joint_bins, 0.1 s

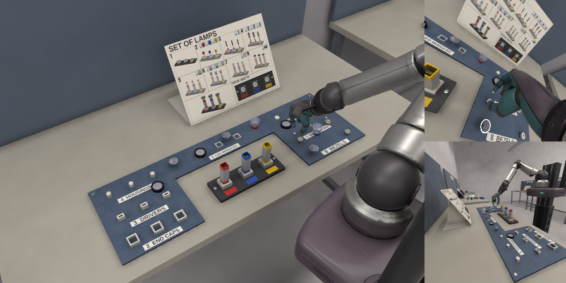R joints 85 61 54 117 -129 24 79, 449 -248 79, 0 0 -100, 96 -28 0, 15, tips 15 26 124, 15 68 125, 6 43 74, -10 40 66, -21 39 59. Torso joints 807. Camera -89 574 962, 55 -46 -70, -67 -75 -3

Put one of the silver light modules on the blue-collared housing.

129 134 127 125 123 129 128 45 128 128 128 128 128 128 128 128 128 128 128 128 128 128 128 128
